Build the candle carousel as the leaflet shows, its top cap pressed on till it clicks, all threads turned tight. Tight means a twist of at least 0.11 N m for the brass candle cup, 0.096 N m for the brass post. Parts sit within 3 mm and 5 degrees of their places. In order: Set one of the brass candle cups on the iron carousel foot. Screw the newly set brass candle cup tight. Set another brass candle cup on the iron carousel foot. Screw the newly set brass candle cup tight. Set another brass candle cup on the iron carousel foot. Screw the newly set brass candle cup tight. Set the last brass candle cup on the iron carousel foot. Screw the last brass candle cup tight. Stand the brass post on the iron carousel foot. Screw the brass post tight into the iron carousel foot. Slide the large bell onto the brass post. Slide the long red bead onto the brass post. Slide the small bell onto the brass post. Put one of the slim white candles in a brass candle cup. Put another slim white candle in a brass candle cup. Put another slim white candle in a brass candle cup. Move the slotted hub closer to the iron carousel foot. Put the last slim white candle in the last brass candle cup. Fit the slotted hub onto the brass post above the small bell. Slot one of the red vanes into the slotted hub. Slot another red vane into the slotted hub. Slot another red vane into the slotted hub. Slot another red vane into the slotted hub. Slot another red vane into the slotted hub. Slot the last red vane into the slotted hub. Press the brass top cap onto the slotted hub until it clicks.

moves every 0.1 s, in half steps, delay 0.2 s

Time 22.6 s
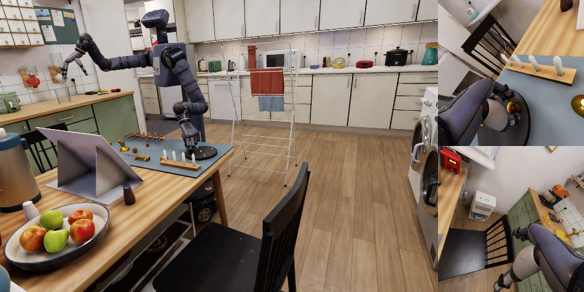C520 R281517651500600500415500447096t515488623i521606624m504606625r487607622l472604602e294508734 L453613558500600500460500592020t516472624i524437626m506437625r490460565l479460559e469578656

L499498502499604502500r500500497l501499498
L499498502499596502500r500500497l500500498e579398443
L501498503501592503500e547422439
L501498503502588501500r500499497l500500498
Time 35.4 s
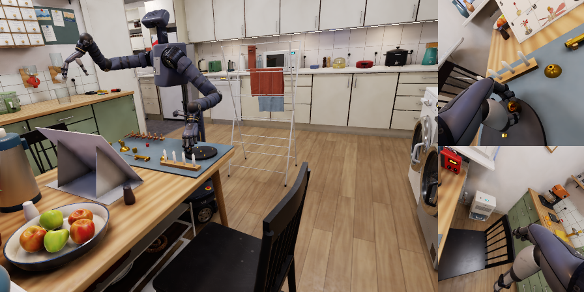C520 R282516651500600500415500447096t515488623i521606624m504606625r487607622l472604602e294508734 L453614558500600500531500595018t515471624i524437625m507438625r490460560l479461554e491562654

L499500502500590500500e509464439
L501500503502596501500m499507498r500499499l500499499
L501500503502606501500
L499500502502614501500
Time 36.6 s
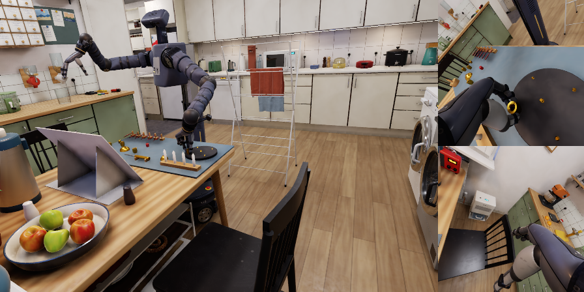C520 R281517651500600500415500447096t515488623i521606624m504606625r487607622l472604602e294508734 L452614558500600499545499411018t514471624i524438625m506438625r490457556l478458551e480539604

L502500501500424500500t500503500i500498500m500498500
L502502501500390500500t501504500i500496500m500497500e553514557
L502502501500380500500t501504500i500494500m500494500r500501502l500501501
L500500500499380502500m500494499r500501506l501503503
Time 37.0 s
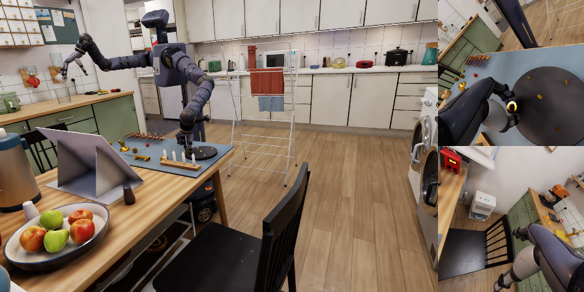C520 R282517651500600500415500447096t515488623i521606624m504606625r487607622l472604602e294508734 L453614558500600500558500419023t514474624i524436625m506436626r491458556l478458551e484540608

L500498500497380501500t500501500l500501504
L500496500497380501500m501499500l500501503e552522609
L500496500497382501500r499500502l500499504
L500498500499388502500r499500502l501501504e524526600
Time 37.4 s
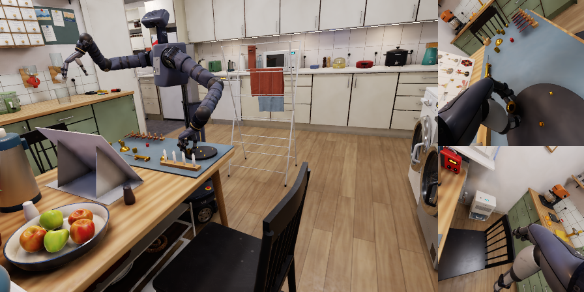C520 R282517651500600500415500447096t515488623i521606624m504606625r487607622l472604602e294508734 L453614558501600500598499481032t515477624i524430625m506430625r491460561l478460554e493544622

L500498500499396502500l501501504e493558599
L499496497497400501500t500499500r500500502e474568588
L499496497496400500500r500500502
L498496499496400500500r500500502e442574564
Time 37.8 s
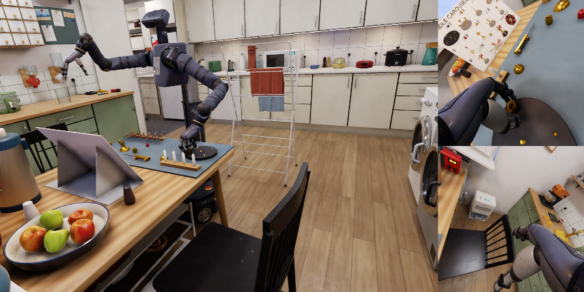C520 R282517651500600500415500447096t515488623i521606624m504606625r487607622l472604602e294508734 L453614558501600502582499558032t515477624i524430625m507430625r490460564l479461558e498551643

L498498499497396501500
L499498497498390499500
L499498497498386499500t500495500i500505500m500505500
L500498500498382499500
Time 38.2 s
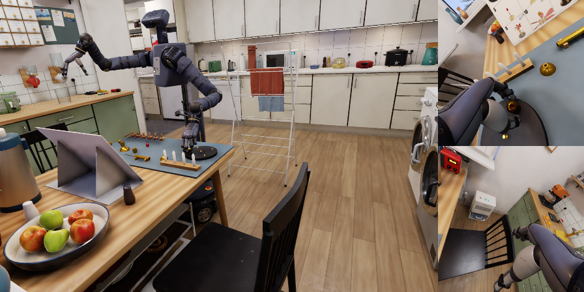C520 R282516651500600500415500447096t515488623i521606624m504606625r487607622l472604602e294508734 L453614558500600501522499598032t515477624i524430625m507430625r490460566l479461560e486567656

L499496502498402499500t500495500i500506500m500505500e391544474
L500496500499446497500t500496500i500506500m500505500
Lt500496500i500503500m500505500
L502500501t500498499i499502499m500501499
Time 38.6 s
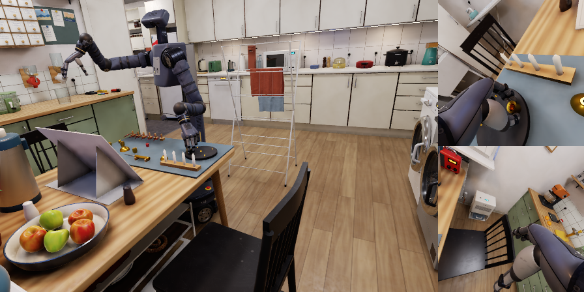C520 R281517651500600500415500447096t515488623i521606624m504606625r487607622l472604602e294508734 L452614558499600500446500584022t515472624i524435626m507435625r490460566l479461560e460582656

L502500501500522500500t501492497i499503498m499502498r500500499l500500499
L500500500500568500500t501486496i498506498m499504498r500500497l500500497
L500500500500604500500t501486496i499507498m500505498l501500497e630440522
L502498501500616500500r500500497
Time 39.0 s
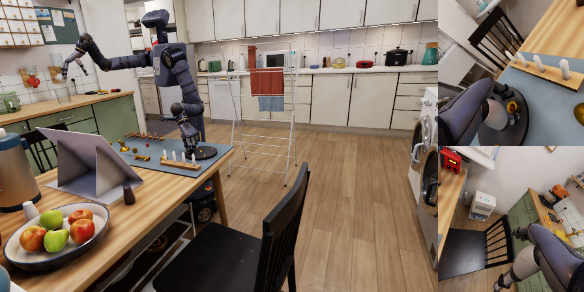C520 R282517651500600500415500447096t515488623i521606624m504606625r487607622l472604602e294508734 L453614558500600500445500583020t515471624i524437625m506437625r490460566l479461559e460581655

L502498501499614502500i499507498m500505498r500500497l501499497
L500498500501606503500e613396462
L500498500501600503500i498508498r500500497l500500498
L500498500499596502500t499488497r500499497l500500498e555422439
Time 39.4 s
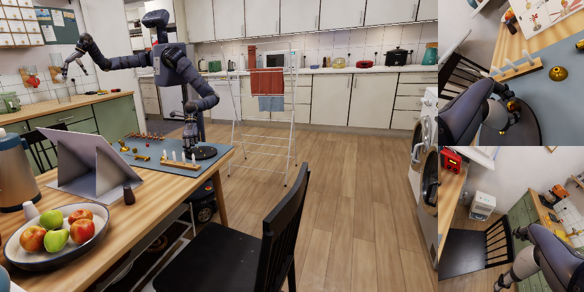C520 R282516651500600500415500447096t515488623i521606624m504606625r487607622l472604602e294508734 L453614558501600500520500598018t516470624i524437625m506437625r490460562l479461556e487566656

L502498501499594502500
L500498500499596502500
L500500500502604501500r500499498l500499498
L500500500502612501500
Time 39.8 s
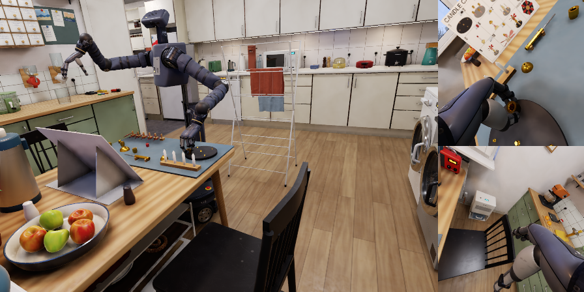C520 R282517651500600500415500447096t515488623i521606624m504606625r487607622l472604602e294508734 L453614558501600500579499562018t515469624i524437625m506437625r490459558l479460553e500549643

L499500502501618503500t498493498i499506498m500503499
L499500502499620502500t497492497m501503499r499499499l500499499
L499498502500620500500t495490497i499507498m501503499e446462395
L499498497500620500500t494488496m500505498
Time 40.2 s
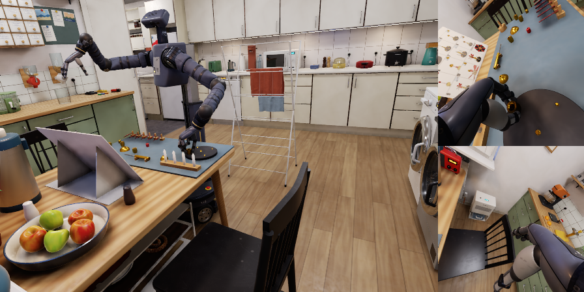C520 R282517651500600500415500447096t515488623i521606624m504606625r487607622l472604602e294508734 L453614558500600500599500487018t518470624i523437625m505438625r490458557l478459551e494545624

L498498495500622500500t492488496i500504499m500507497
L497496494500610500500t491489496i500502499r500499500
L496496495500568500500t490490497
L493496496
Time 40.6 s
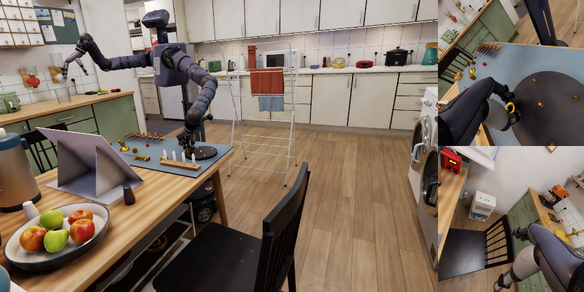C520 R282516651500600500415500447096t515488623i521606624m504606625r487607622l472604602e294508734 L453614558500600500553500415015t520468623i523440624m506437625r490458556l478458551e482539605

hold
hold
L497500501500500500500
hold
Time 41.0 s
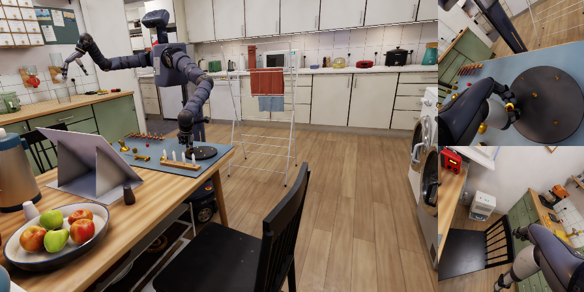C520 R282516651500600500415500447096t515488623i521606624m504606625r487607622l472604602e294508734 L454614558500600501526501403012t521466623i523442624m506436625r490457556l478458551e478537601

Li500502500
hold
R500500500 L494498499t494495498m500506498
L492498498497496501500t497498499i500499500m500502499
L489498496496494500500t500501500i500498500m500499500
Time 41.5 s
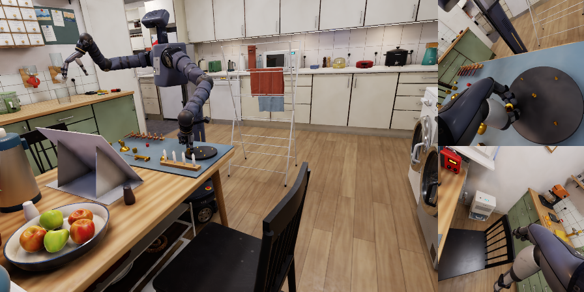C520 R282516651500600500415500447096t515488623i521606624m504606625r487607622l472604602e294508734 L454614558500600502526501403011t520466623i523443624m506436625r490457556l478458551e478537601

L489498496497494501500t500502500i500497500m500498500
L490496497t499503500i500496500m500497500
L487476499t498504500i500496500m500496500
L481452501498498499500t496504500i500496500m500498500r500501502l500501501
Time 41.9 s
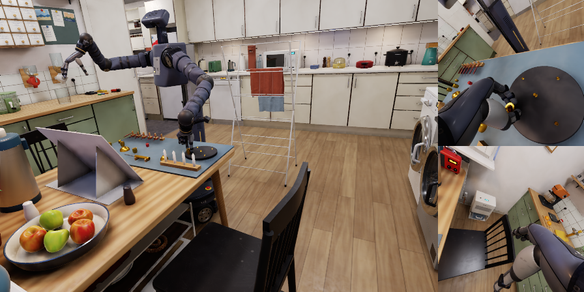C520 R282516651500600500415500447096t515488623i521606624m504606625r487607622l472604602e294508734 L454614558500600501528501404015t521467623i523441624m506434625r490457556l478458551e478537601

L462446511498484499500t495508500i500490501m500496500r500502503l500501503
L440456522498466499500t496507501r500503505l501502506
L420472529500450500500i500494501m500497500r500501506
L406482530499442502500r500500504l500500502
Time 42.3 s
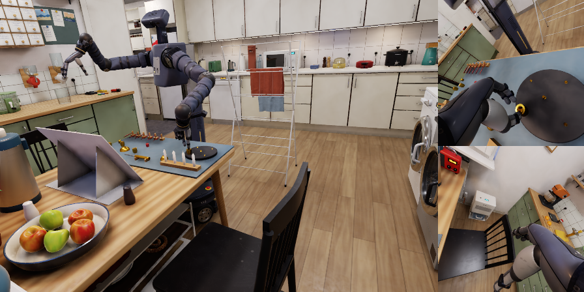C520 R282517651500600500415500447096t515488623i521606624m504606625r487607622l472604602e294508734 L449606559500600500533500406026t518473624i523434624m506431625r490458558l478459552e481534602

L396490534501438503500r500499503l500500502
L391494536501436503500t499500500r500500502e511532534
L390496537500436500500r500500502
L391498536500436500500l501500502
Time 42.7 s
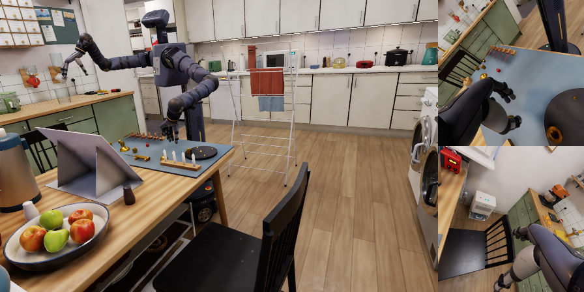C520 R282516651500600500415500447096t515488623i521606624m504606625r487607622l472604602e294508734 L430601565500600500567499426036t516479625i523428625m506428625r490459563l478460557e485539609

L389500535499436502500r500501501
L389502535499436502500
L389504535499436502500
L391504536498436503500
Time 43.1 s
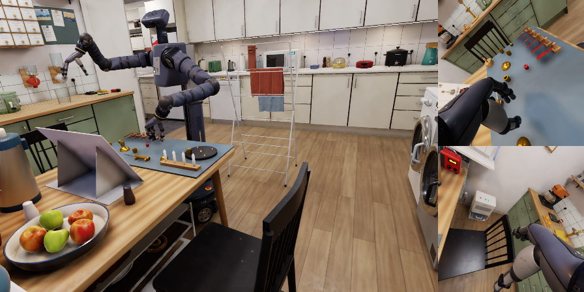C520 R282516651500600500415500447096t515488623i521606624m504606625r487607622l472604602e294508734 L408601573501600500593499464036t515479624i523428625m506428625r490459565l479461559e486545613

L402506533496438503500e464550512
L414510528496442503500e453564522
L431514521498456503500
L446518518499472502500
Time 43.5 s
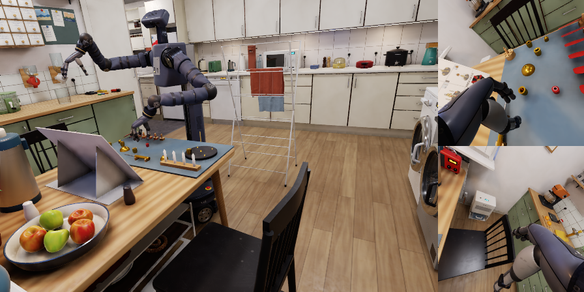C520 R282517651500600500415500447096t515488623i521606624m504606625r487607622l472604602e294508734 L386602581501600500600499509036t515479624i523428625m506428625r490460566l479461559e481552615

L464526512499486502500
R500500500 L476532507
L489526503
hold
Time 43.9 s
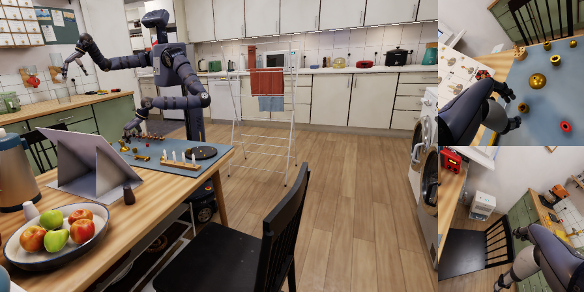C520 R282517651500600500415500447096t515488623i521606624m504606625r487607622l472604602e294508734 L374606585500600500595500532036t515479624i523428625m506428625r490460566l479461559e471563619

hold
hold
L501514503
L501530503
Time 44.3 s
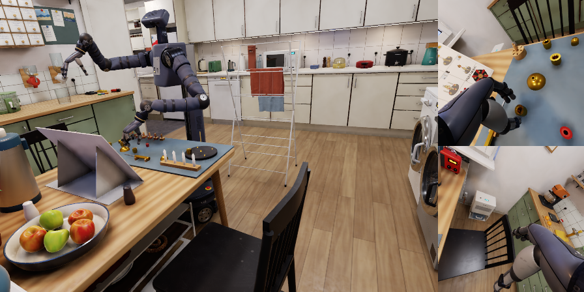C520 R282517651500600500415500447096t515488623i521606624m504606625r487607622l472604602e294508734 L372609585500600500595500532036t515479624i523428625m506428625r490460566l479461559e470565620

L501536503
L500532500t500495500i500504500m500504500
L500524500m500505500
L500512500t500495500i500504500m500505500
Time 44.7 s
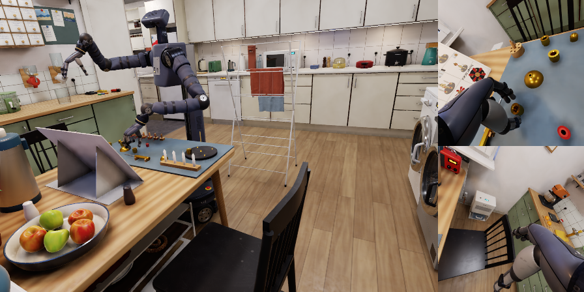C520 R282517651500600500415500447096t515488623i521606624m504606625r487607622l472604602e294508734 L373614586500600500595500532036t515479624i523428625m506428625r490460566l479461559e470566622

L500504500t500495500i500504500m500505500
Lt500495500i500504500m500505500
Lt500495500i500504500m500505500
Lt500501500i500505500m500500499
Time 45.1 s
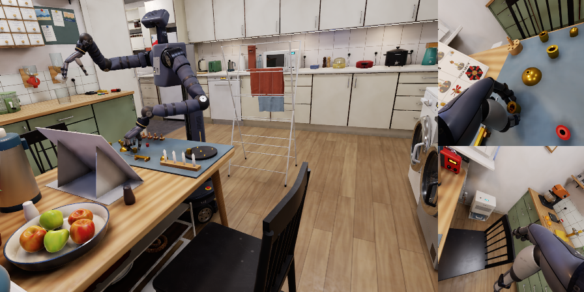C520 R282517651500600500415500447096t515488623i521606624m504606625r487607622l472604602e294508734 L373617585500600500595500532024t515473624i523433625m506434625r490460566l479461559e469567622

Li500502500m500499499
Lt500493498m500504499
Lt501486497i499503499m500507499r500500497l500500497
Lt501489498i500502499m500505499
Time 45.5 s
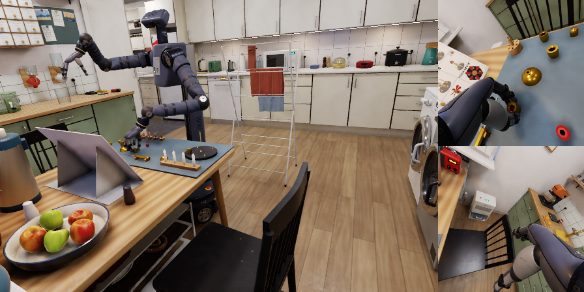C520 R282517651500600500415500447096t515488623i521606624m504606625r487607622l472604602e294508734 L372617585500600500595500532022t515473625i524437626m506435625r490460566l479461559e469567622

Lt501490498i500503499m500505498r500500497
Lt501489497i499504498m500506497r500500497l501499498
L501496498l501499498
L509478496i499504499r500500497l501499498
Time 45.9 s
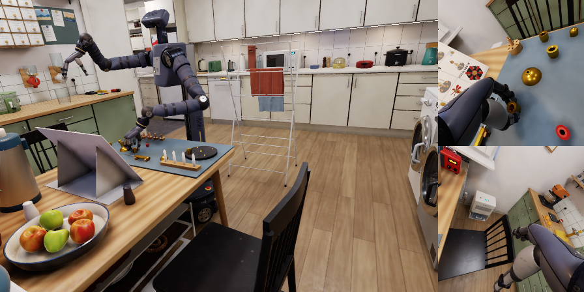C520 R282516651500600500415500447096t515488623i521606624m504606625r487607622l472604602e294508734 L373617585500600500595500532019t515470625i524437625m506436626r490460563l479461557e469567622

L520458493500496500500r500499497l500500498
L538456489500480500500
L553466483500460500500m499507498r500499497l500500498
L564476480501446498500t500488496i499505498l500499498
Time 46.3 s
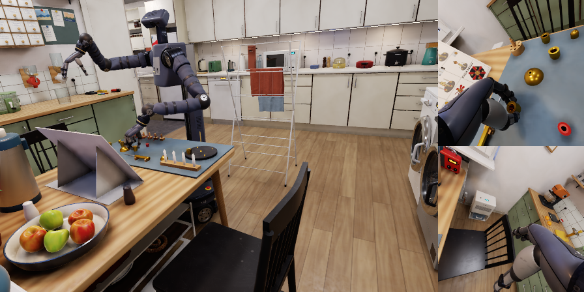C520 R282517651500600500415500447096t515488623i521606624m504606625r487607622l472604602e294508734 L374613585500600500594500533019t516470625i523436625m507436625r490460560l479459554e472565621

L571480475501440498500t501486496i499506498m499508497r500499498
L577484472500438500500l500499499
L583486470498438499500m500509497r500498499
L587486471498438499500m500508497
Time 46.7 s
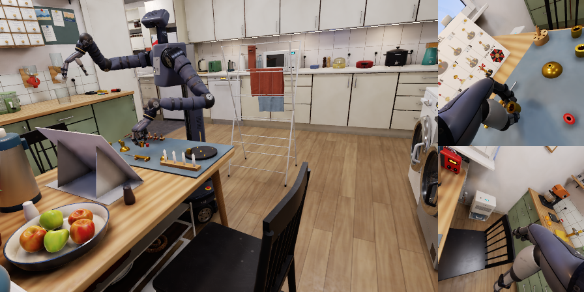C520 R282516651500600500415500447096t515488623i521606624m504606625r487607622l472604602e294508734 L387607580500600500577500564018t515469624i523437625m506436625r490459557l478459552e478566631

L587486471501436498500
L587486471501436498500
L584488469498438499500
L586490468499438497500
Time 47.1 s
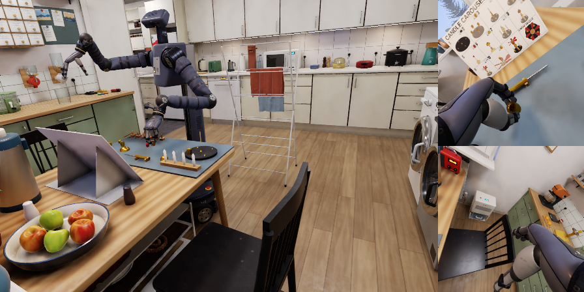C520 R282516651500600500415500447096t515488623i521606624m504606625r487607622l472604602e294508734 L405604574499600500541500591018t516470624i523437625m506436625r490457556l478458551e479570644

L586492468501438498500
L587492471501436498500
L587494471500436500500
L585494470500438500500
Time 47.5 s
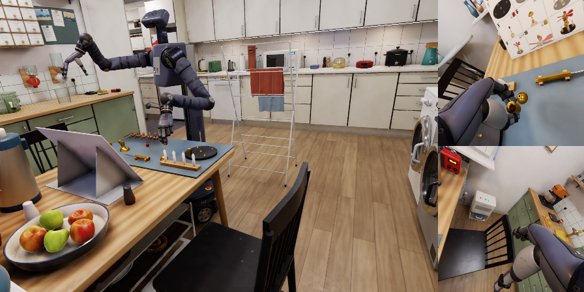C520 R282516651500600500415500447096t515488623i521606624m504606625r487607622l472604602e294508734 L423602567499600500497500600018t516470624i523437625m506436625r490457556l478458551e475574650

L585496470501438498500t500486496r499500500
L586498468499438497500
L586500468499438497500
L583500470501436498500e477502460
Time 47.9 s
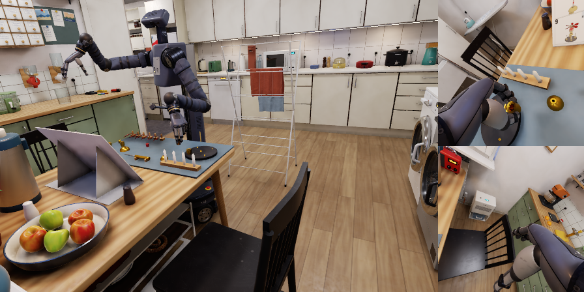C520 R282516651500600500415500447096t515488623i521606624m504606625r487607622l472604602e294508734 L442600560499600500453499588018t515470624i523437625m506436625r490457556l478458551e469577649

L577500472501438498500e478498453
L568502476500440500500e475498454
L557506479500444500500e474498456
L548510483501460498500
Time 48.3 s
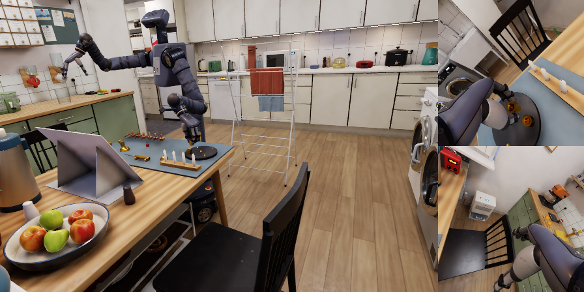C520 R282516651500600500415500447096t515488623i521606624m504606625r487607622l472604602e294508734 L459600554500600500419500558018t515469624i523437625m506436625r490457556l478458551e464577641

L541514484501476498500
L529524489
L519530495
L510522499498500499500t499486496m500509496
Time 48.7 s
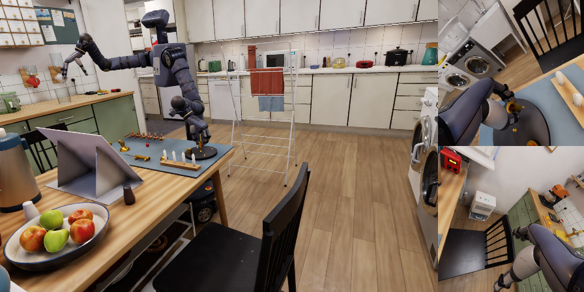C520 R282517651500600500415500447096t515488623i521606624m504606625r487607622l472604602e294508734 L470603549500600500405500531018t515469624i523437625m506436625r490457556l478458551e460577634

L503508499
hold
hold
L498508499503500499500
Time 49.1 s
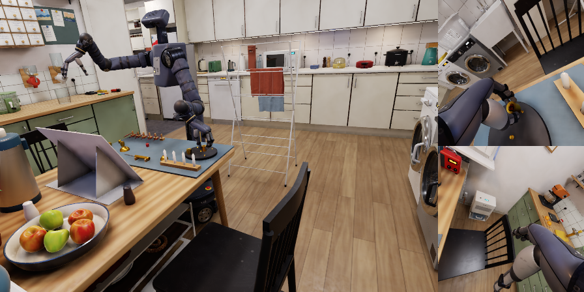C520 R282516651500600500415500447096t515488623i521606624m504606625r487607622l472604602e294508734 L473607548500600500405500530018t514470624i523437625m506436625r490457556l478458551e460577635

L498516499
L498520499503500499500
L498518499503500499500
L498516499
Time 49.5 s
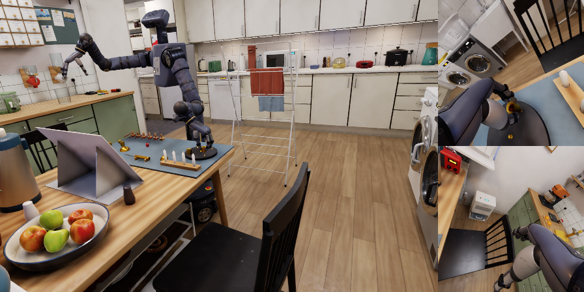C520 R282516651500600500415500447096t515488623i521606624m504606625r487607622l472604602e294508734 L473609548500600501405500530018t514470624i523437625m506436625r490457556l478458551e460577634

L499516502502508501500
L499512502502548501500e543496538
L501504503500594500500t501486496i500505499e584484567
L500502504500616500500
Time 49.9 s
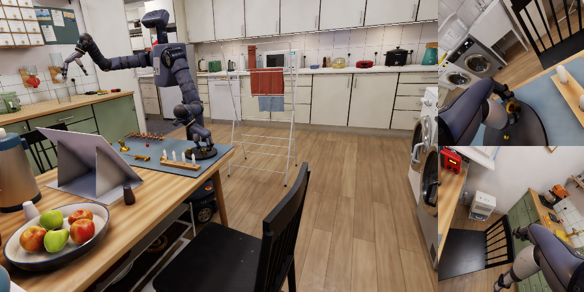C520 R282517651500600500415500447096t515488623i521606624m504606625r487607622l472604602e294508734 L472613548501600503405500532018t514470624i523437625m506436625r490457556l478458551e460577635

L500502504499620502500
R500500500 L500502504499620502500e613428547
R499500497 L502502505500616500500
L503502504499602502500
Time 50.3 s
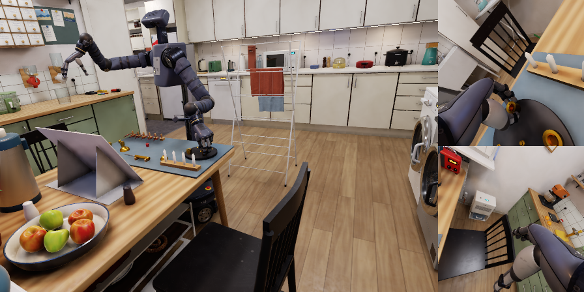C520 R282516651500600500415500447096t515488623i521606624m504606625r487607622l472604602e294508734 L472613549503600502453499588018t515470624i524437625m506436625r490457556l478458551e479571648

R500500500 L501502503501590503500
L503502504502582501500e550426468
L505502503500580500500
L505502503499580502500
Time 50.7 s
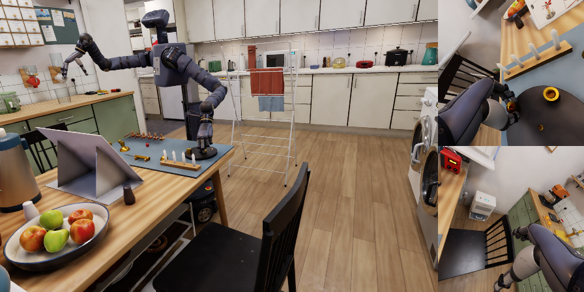C520 R282516651500600500415500447096t515488623i521606624m504606625r487607622l472604602e294508734 L472613549503600500526499596018t515469624i524437625m506436625r490457556l478458551e499552648

L503502502499582502500
L504502500502592501500e470510438
R501500498 L504502500502604501500
L504502500502612501500
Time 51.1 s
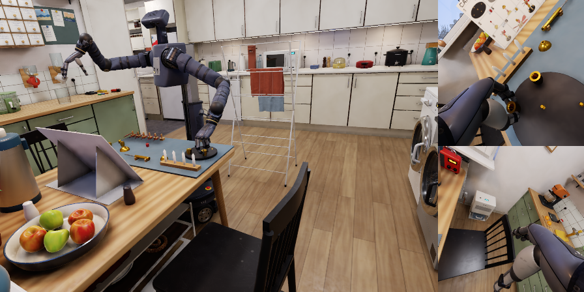C520 R281517651500600500415500447096t515488623i521606624m504606625r487607622l472604602e294508734 L473613549503600498575499566018t515469624i524437625m506436625r490457556l478458551e501545639

L503504499500618500500
L503504499500616500500
L504502497501610498500
L504500497503588499500
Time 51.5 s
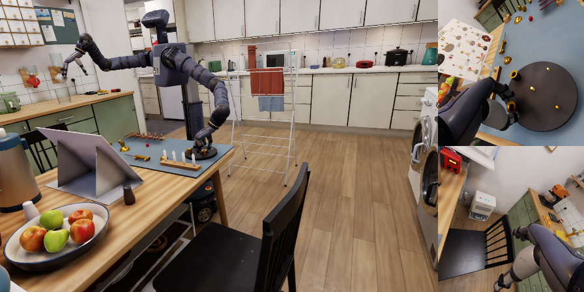C520 R282517651500600500415500447096t515488623i521606624m504606625r487607622l472604602e294508734 L473613549500600496598500482018t515469624i524437625m506436625r490457556l478458551e488542613

L504500497503546499500
hold
L503500499
R503498502 L501500498500502500500
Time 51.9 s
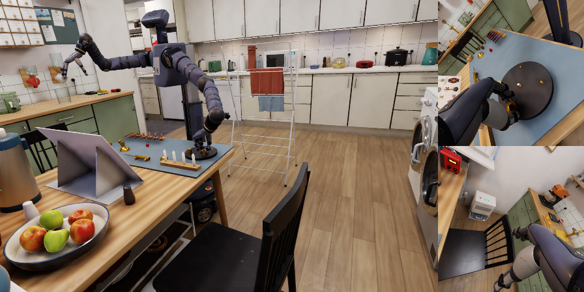C520 R281517651500600500415500447096t515488623i521606624m504606625r487607622l472604602e294508734 L473613548498600497578500438018t516469624i524436625m506436625r490457556l478458551e479539603

hold
hold
L501500498500496500500t500493498i499504499m500506498
L500502500500486500500t500499500i500501500m500501500
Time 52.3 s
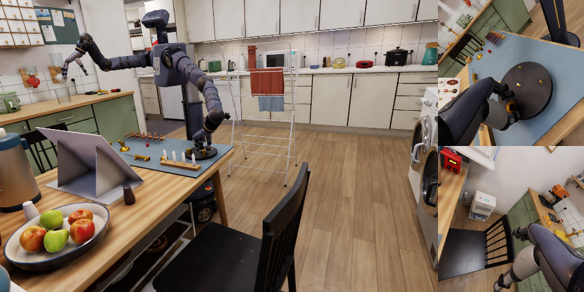C520 R282517651500600500415500447096t515488623i521606624m504606625r487607622l472604602e294508734 L473613548498600498577500436018t516469624i524436625m506436625r490457556l478458551e478539602

L500504500499450497500t500501500i500499500m500499500
L500504500499414497500t500502500i500497500m500497500
L501500503500390500500t500503500i500496500m500496500e579524605
L502496501499382502500t500506500i500495500m500495500r500501502l500501501
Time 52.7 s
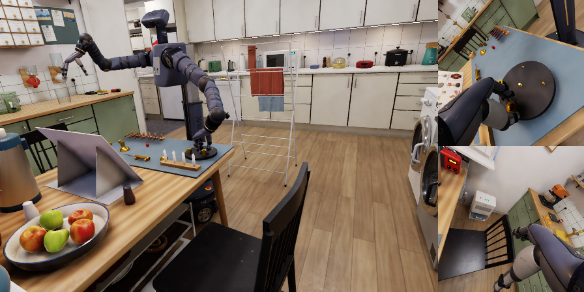C520 R281517651500600500415500447096t515488623i521606624m504606625r487607622l472604602e294508734 L473614548500600497590499457021t516471625i524435626m506435625r490457556l478458551e486541611

L503496502499384502500m500497500r500501504l501502503
L502496501499388502500i499498500l501503504
R498500499 L499498502499394502500r500501506l501501505
L497498501499402502500e500542582
